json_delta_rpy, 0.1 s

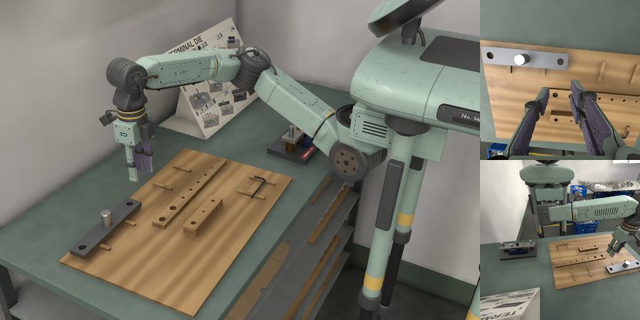R 671 308 998, -1 0 -100, 16 -99 0, 35. Base. Camera -77 1091 1707, 43 -72 -54, -86 -51 1

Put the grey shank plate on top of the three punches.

{"arm": {"position": {"x": 7.2, "y": 21.8, "z": -1.7}, "rotation": {"roll": -0.1, "pitch": 0.3, "yaw": -1.3}}}
